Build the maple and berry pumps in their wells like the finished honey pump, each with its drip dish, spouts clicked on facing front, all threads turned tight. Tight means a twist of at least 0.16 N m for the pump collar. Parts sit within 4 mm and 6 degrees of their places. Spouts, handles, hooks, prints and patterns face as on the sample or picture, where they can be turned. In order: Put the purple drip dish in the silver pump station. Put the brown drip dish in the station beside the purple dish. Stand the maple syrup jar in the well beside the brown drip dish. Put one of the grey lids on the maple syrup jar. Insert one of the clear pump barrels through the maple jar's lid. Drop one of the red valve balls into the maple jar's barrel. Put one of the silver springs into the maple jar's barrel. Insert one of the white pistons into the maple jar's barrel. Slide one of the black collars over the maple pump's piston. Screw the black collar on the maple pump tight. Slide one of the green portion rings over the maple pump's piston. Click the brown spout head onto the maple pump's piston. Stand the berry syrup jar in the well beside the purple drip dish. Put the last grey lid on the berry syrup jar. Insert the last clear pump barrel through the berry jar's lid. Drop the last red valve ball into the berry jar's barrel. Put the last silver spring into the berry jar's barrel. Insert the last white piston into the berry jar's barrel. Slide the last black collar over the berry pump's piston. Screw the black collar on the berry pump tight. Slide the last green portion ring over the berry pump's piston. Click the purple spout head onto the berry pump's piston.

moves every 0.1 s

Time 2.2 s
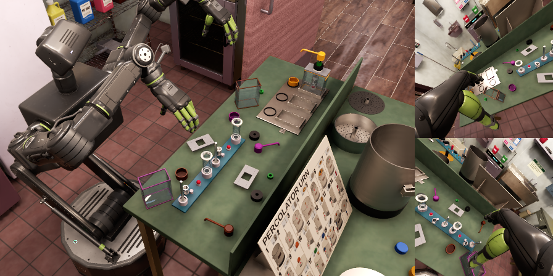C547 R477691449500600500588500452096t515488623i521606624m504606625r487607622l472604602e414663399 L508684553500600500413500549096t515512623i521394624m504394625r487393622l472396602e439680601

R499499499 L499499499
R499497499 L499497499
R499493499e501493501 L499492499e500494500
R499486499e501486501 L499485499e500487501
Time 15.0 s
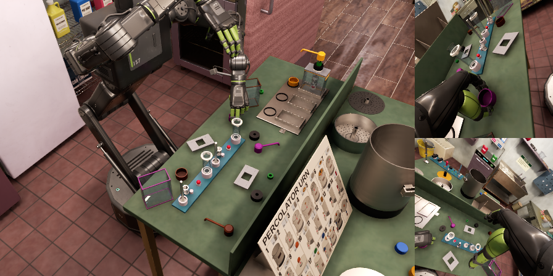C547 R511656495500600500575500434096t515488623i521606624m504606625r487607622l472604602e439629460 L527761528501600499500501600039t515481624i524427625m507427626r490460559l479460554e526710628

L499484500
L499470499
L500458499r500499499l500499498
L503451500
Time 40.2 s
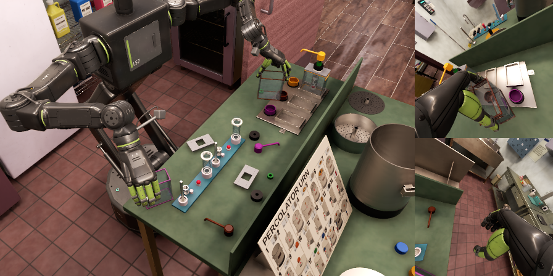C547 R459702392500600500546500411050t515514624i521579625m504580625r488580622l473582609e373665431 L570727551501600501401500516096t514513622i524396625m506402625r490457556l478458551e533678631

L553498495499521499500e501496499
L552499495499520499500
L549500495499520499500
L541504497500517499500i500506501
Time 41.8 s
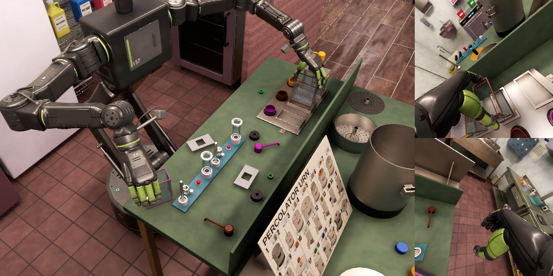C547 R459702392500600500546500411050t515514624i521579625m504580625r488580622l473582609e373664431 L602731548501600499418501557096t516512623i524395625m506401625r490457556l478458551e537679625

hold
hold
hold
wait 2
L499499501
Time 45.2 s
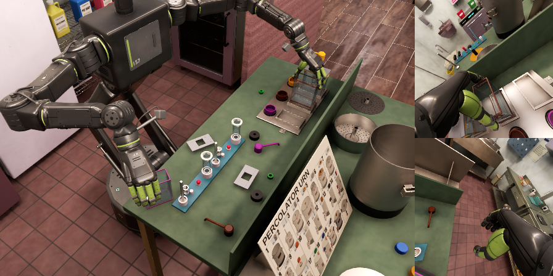C547 R459702392500600500546500411050t515514624i521579625m504580625r488580622l473582609e373664431 L602731548499600496418501557096t514512623i524395625m506400625r490457556l478458551e536680625

L499501501
L499501500
L499501500499499500500
L499501500
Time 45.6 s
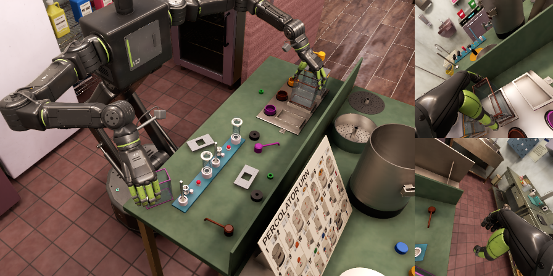C547 R459702392500600500546500411050t515514624i521579625m504580625r488580622l473582609e373664431 L602732548498600494418502557096t514512623i524395625m506400625r490457556l478458551e536680625

L499501501t501484504
L499502501
L499503500
L499503500
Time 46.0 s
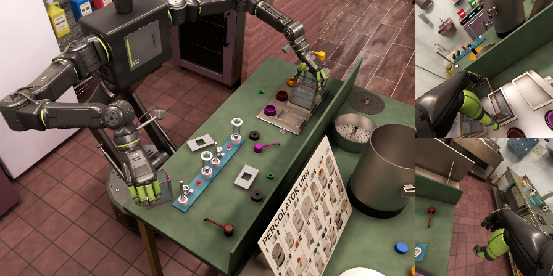C547 R459702392500600500546500411050t515514624i521579625m504580625r488580622l473582609e373664431 L602734548498600494417502556096t515512623i524395625m506400625r490457556l478458551e536680625

L499503500
L499503500
L499503500
L499503500
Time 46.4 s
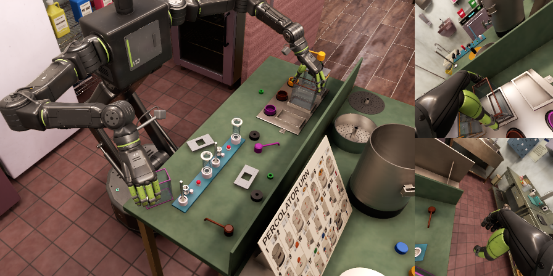C547 R459702392500600500546500411050t515514624i521579625m504580625r488580622l473582609e373664431 L602736548498600494417502556096t515512623i524395625m506400625r490457556l478458551e536681625

L499502501t500492502i500503501m500505500
Lt500501500i500499500m500501500
Lt500502499m500498500
L499498500m500497500
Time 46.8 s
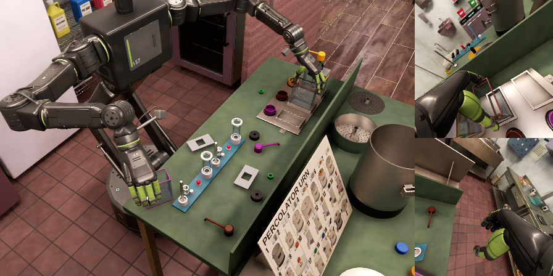C547 R459702392500600500546500411050t515514624i521579625m504580625r488580622l473582609e373664431 L602737548498600494417502556096t515514622i524395624m506400625r490457556l478458551e536681625

Lm500497500
hold
hold
Li500498499
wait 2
Li500497499
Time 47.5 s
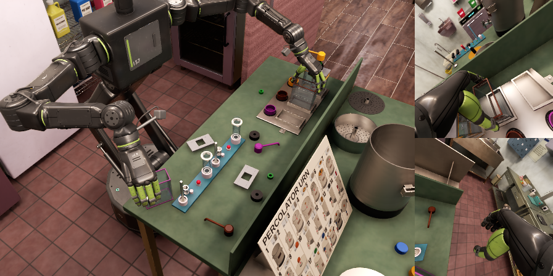C547 R459702392500600500546500411050t515514624i521579625m504580625r488580622l473582609e373664431 L602737548498600494417502556096t515514622i524395625m506397625r490457556l478458551e536681625

hold
hold
Li500499500m500496500r500501502l500501501
Lt500499501i500501501r500502504l500501503
Lm500497500r500503505l501502506
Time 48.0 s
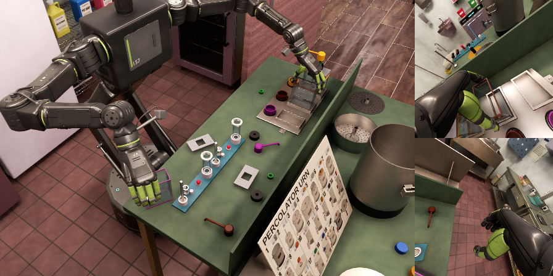C547 R459702392500600500546500411050t515514624i521579625m504580625r488580622l473582609e373664431 L602737548498600494417502556096t515514622i524393624m506394625r490458557l478459552e536681625

Lr500501506
Ll500500503
Lt500498501r500500503l500500502
Lr500500502
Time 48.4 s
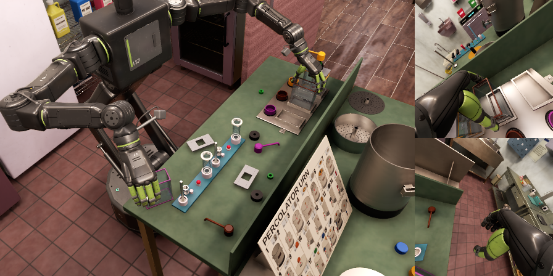C547 R459702392500600500546500411050t515514624i521579625m504580625r488580622l473582609e373664431 L602737548498600494417502556096t515514622i524395625m506394625r490459563l478460557e536681625

hold
hold
Lt501497501
Li500498499
hold
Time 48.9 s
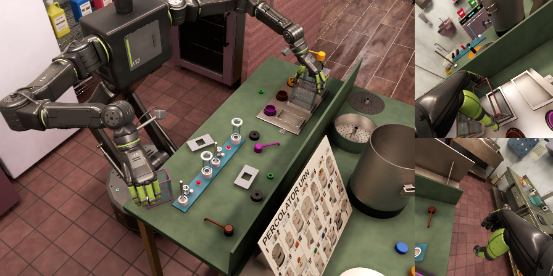C547 R459702392500600500546500411050t515514624i521579625m504580625r488580622l473582609e373664431 L602737548498600494417502556096t515513623i524394624m506394625r490459564l478461558e536681625

hold
hold
Lt500497501
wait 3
L499492500
L497484499
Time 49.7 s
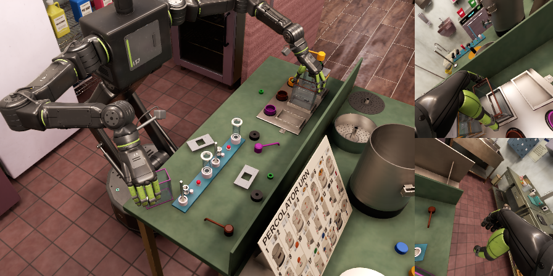C547 R459702392500600500546500411050t515514624i521579625m504580625r488580622l473582609e373664431 L602737548498600494417502556096t515513623i524394624m506394625r490459564l478461558e536681625

L489475495500501500500
L477471490500503500500t500491501i500505500m500506500r500500502l501500502
L464475483500505499500t500487501i500511500m500512500
L454484478501506499500m500512500
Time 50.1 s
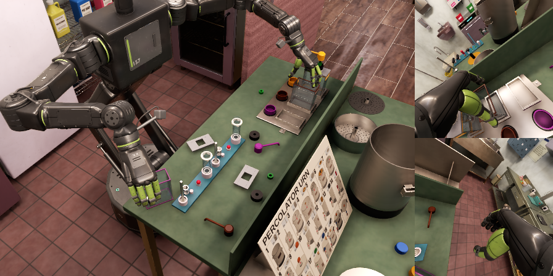C547 R459702392500600500546500411050t515514624i521579625m504580625r488580622l473582609e373664431 L595726544498600494419502559094t515507624i523401626m506397625r490459565l479461559e535679627

L450493476501506499500i500506499m500505500
L450497475500506500500m500505500
L450499475500507500500t500489499i500517500m500515500
L449498476501507500500t500497498i500505500m500508500e505500491
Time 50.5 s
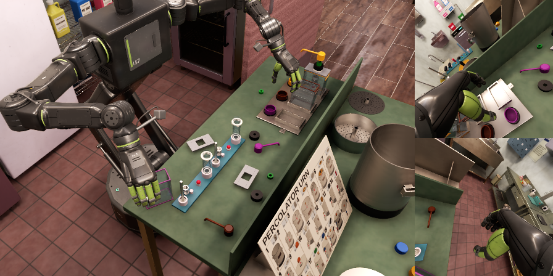C547 R459702391500600500546500411050t515514624i521579625m504580625r488580622l473582609e373664431 L571724532499600495426503567069t515494625i523412626m506410625r490459566l479461560e536679626

L449498477501507500500t500503499i500497499m500499500e507497485
L449498476500507500500
L449499476500507500500
L450498476501506500500
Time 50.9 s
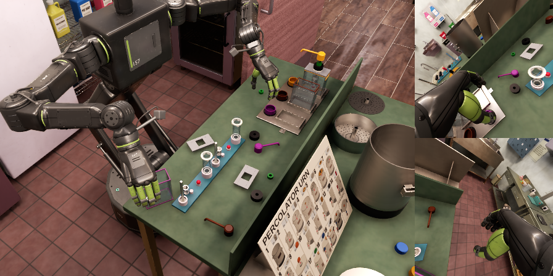C547 R458702391500600500546500411050t515514624i521579625m504580625r488580622l473582609e373665431 L552723523499600496432503574072t515496624i523410625m506410626r490459566l479461560e539679619

L450498476501506499500
L450499476501507499500
L449499476501507500500
L449499476500507500500e506501454
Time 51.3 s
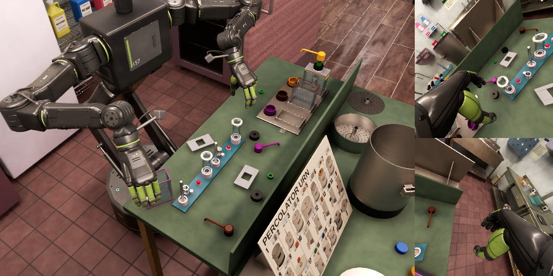C547 R459702391500600500546500411050t515514624i521579625m504580625r488580622l473582609e373665431 L530723512501600498440502580073t515497624i523409625m506409625r490459566l479461560e544681602

L449498476500507500500
L450499477501506500500
L450502477501506499500
L452507478501507499500
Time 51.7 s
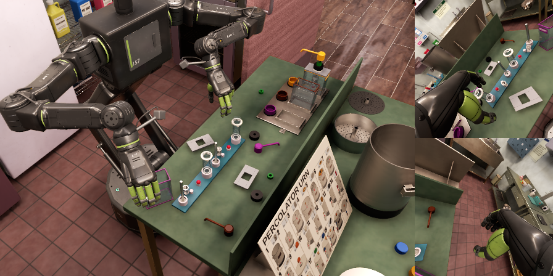C547 R458702391500600500546500411050t515514624i521579625m504580625r488580622l473582609e373664431 L506724499501600499449502586073t515497624i523409625m506409625r490459566l479461560e544682579

L458519481500506500500e489511456
L467533485500504500500
L482543493
L494548499
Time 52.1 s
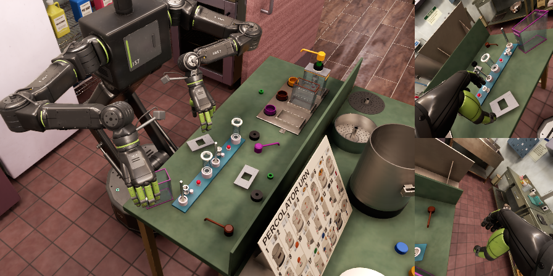C547 R458703391500600500546500411050t515514624i521579625m504580625r488580622l473582609e373664431 L492737492502600500454501589073t515497624i523409625m506409625r490459566l479461560e539690564

L500544502
L500534502e496517504
L500522501
L500513501
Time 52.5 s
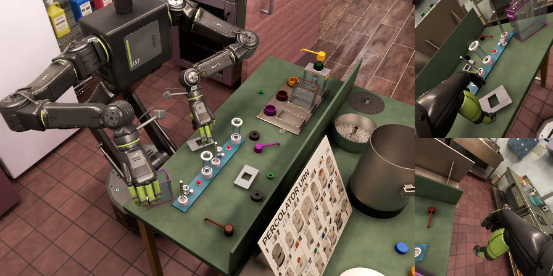C547 R459702391500600500546500411050t515514624i521579625m504580625r488580622l473582609e373664431 L492753492502600499454501589073t515497624i523409625m506409625r490459566l479461560e537699566

L500506501
hold
hold
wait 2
L501499502
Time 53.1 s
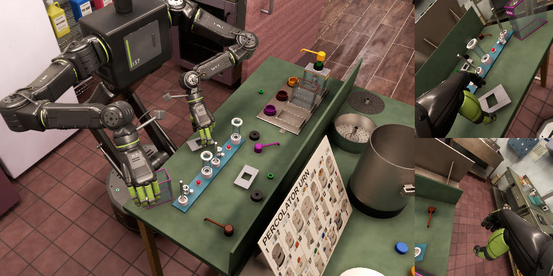C547 R458702391500600500546500411050t515514624i521579625m504580625r488580622l473582609e373664431 L492754492502600499454501589073t515497624i523409625m506409625r490459566l479461560e537700566

hold
hold
hold
L500504502500501500500t500497500i500503500m500501499
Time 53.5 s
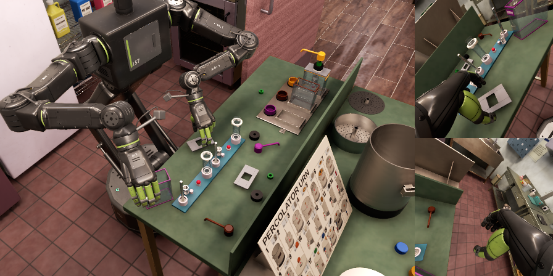C547 R458702391500600500546500411050t515514624i521579625m504580625r488580622l473582609e373664431 L492755492502600499454501589073t515497624i523409625m506409625r490459566l479461560e537700567

L501510502t500493501i500505501m500503500r500500498l500500499
L501514502t500498500i500502500m500501500r500501500l500501500
L501514502t500494500i500504500m500503500r500500499l500500499
L500512502t500500499i500501500m500501500r500500501l500500501
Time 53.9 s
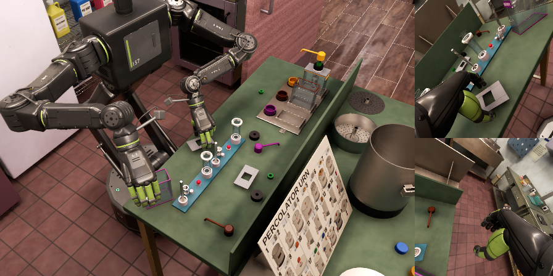C547 R458702391500600500546500411050t515514624i521579625m504580625r488580622l473582609e373664431 L492760493501600499455501589066t515493625i523413625m506411625r490460566l479461559e536703568

L500509501t500494500i500504500m500504500r500500499l500500499
L500505501t500502500i500499500m500501500r500500501l500500501
hold
Lm500499500
Lt500496500i500505500m500505500
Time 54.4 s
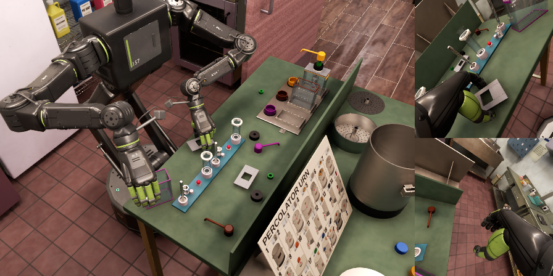C547 R458702391500600500546500411050t515514624i521579625m504580625r488580622l473582609e373664431 L492763492502600499455501589064t515492625i523414625m506413625r490460566l479461560e536705569

hold
Lm500505500
Lt500496500i500505500m500505500
Lt500496500i500505500m500505500
Lt500501500i501500500m501500500
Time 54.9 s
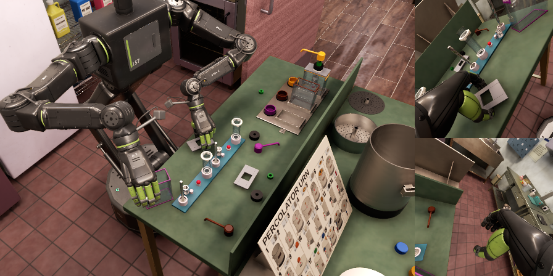C547 R458702391500600500546500411050t515514624i521579625m504580625r488580622l473582609e373664431 L492763492502600499455501589054t515488625i523420625m506420625r490460567l479461560e536705569

Lt500495500i500501500m500501500r500500499l500500499
Lt500490499i500502500m500503499r500500497l500500497
Lt500489499i499504500l501500497
Lt501489499i499506500m500506499r500500497
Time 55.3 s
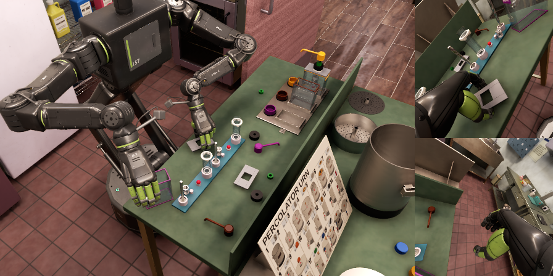C547 R458702391500600500546500411050t515514624i521579625m504580625r488580622l473582609e373664431 L492763493502600499455501589053t515487624i524419626m506419625r490460564l479461557e536705569

Lm500507499r500500497l501499497
Lr500500497
Li500506499r500500497
L499498501r500500497l500500498
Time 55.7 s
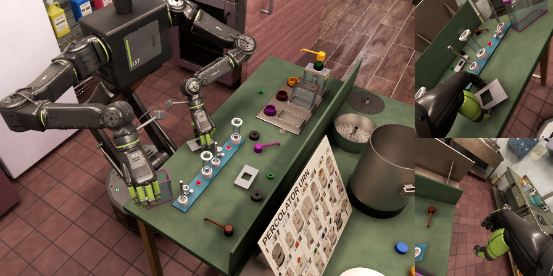C547 R458702391500600500546500411050t515514624i521579625m504580625r488580622l473582609e373664431 L492763492502600499455501589052t516487625i523420626m507420625r490460561l479460555e536705569

L500493501
L500485501m499505499r500499497l500500498
L500473501e506484497
L500461501e507478495
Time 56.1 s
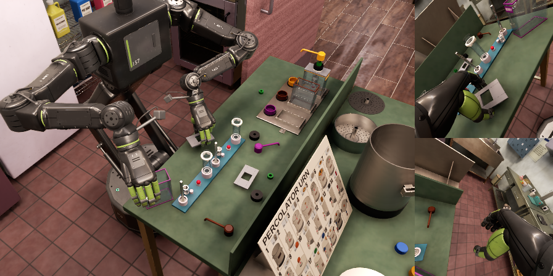C547 R458702391500600500546500411050t515514624i521579625m504580625r488580622l473582609e373664431 L492754492501600499455502589052t516487625i524420625m506420625r490459557l479460552e537701568

L501452501r499499499l500499499e507473494
L502449501500499501500e507471495
L508450505500496501500e507470500
L517454510500491500500t500489499m500505499r500499499l500499499
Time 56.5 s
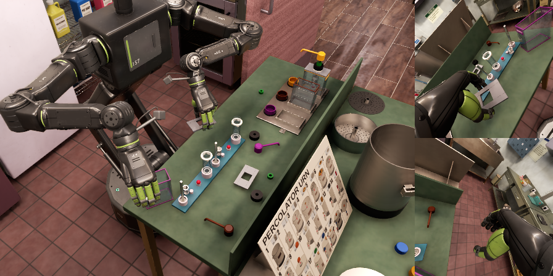C547 R458703391500600500546500411050t515514624i521579625m504580625r488580622l473582609e373664431 L494735493501600499453501588052t516487625i524420625m506420625r490458557l478459552e540689567

L530467515500484500500
L540480521500478500500
L546489524500476500500
L547494524500475500500
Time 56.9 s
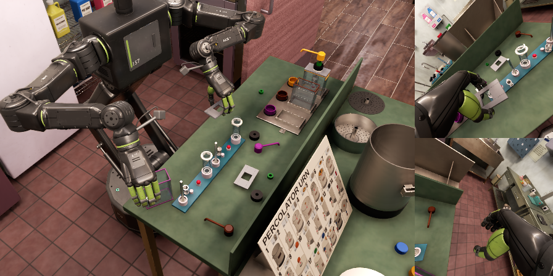C547 R458702391500600500546500411050t515514624i521579625m504580625r488580622l473582609e373664431 L510725501501600499429502570052t515487625i524420625m506420625r490458556l478458551e543684577

L547497524500475500500e503495526
L547497524500474500500e503494526
L547496524501474500500
L547496525501475500500
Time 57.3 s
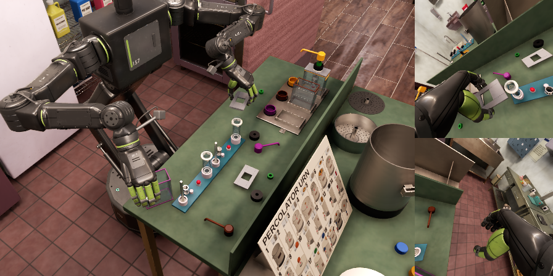C547 R458702391500600500546500411050t515514624i521579625m504580625r488580622l473582609e373664431 L533724513500600500406500533052t515487625i524420625m506420625r490458556l478458551e544682589

L547497525500475500500
L547496524500474500500
L547496524500475499500e500494515
L547497524500475499500
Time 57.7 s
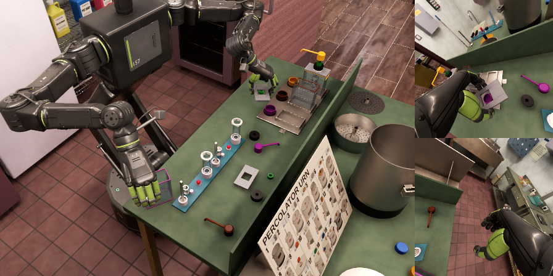C547 R458703391500600500546500411050t515514624i521579625m504580625r488580622l473582609e373665431 L554723523500600499400500496052t515487625i524420625m506420625r490458556l478458551e544681597

L547496525501475500500
L547496524501475500500
L547496524500474499500
L546496524500474499500
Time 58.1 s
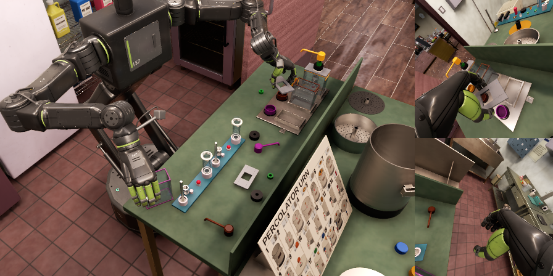C547 R459702391500600500546500411050t515514624i521579625m504580625r488580622l473582609e373665431 L574721534500600500410500457052t515487625i524420625m506420625r490458556l478458551e544680600

L546496525501475499500e501495493
L546498524501476499500
L545501523500476499500
L541507521500478499500
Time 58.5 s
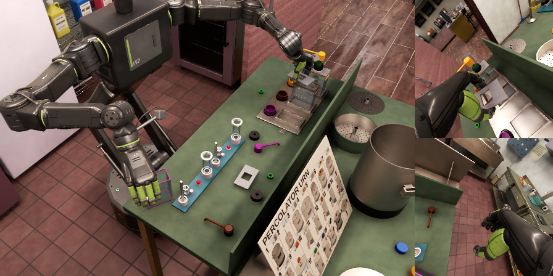C547 R459702391500600500546500411050t515514624i521579625m504580625r488580622l473582609e373664431 L594722544499600500431500427052t515487625i524420625m506420625r490458556l478458551e544679596

L531513516500483499500
L520517511500489499500
L509515506500494499500
L503510502
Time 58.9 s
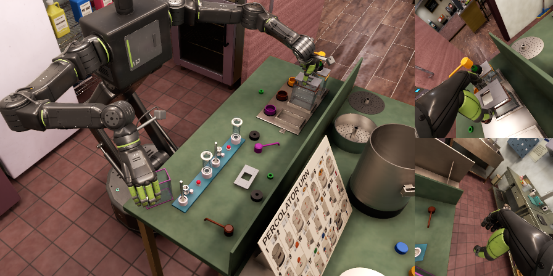C547 R459702391500600500546500411050t515514624i521579625m504580625r488580622l473582609e373664431 L602729548499600500443500418052t515487625i524420625m506420625r490458556l478458551e544682591

L500505500
hold
hold
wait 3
L498499501
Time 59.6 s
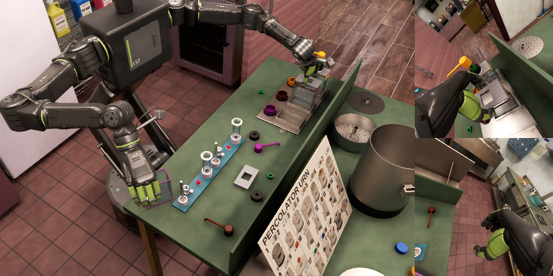C547 R459702391500600500546500411050t515514624i521579625m504580625r488580622l473582609e373664431 L602730548500600500443500418052t515487625i524420625m506420625r490458556l478458551e544683591

hold
hold
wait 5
L499500501
L499502502500500501500
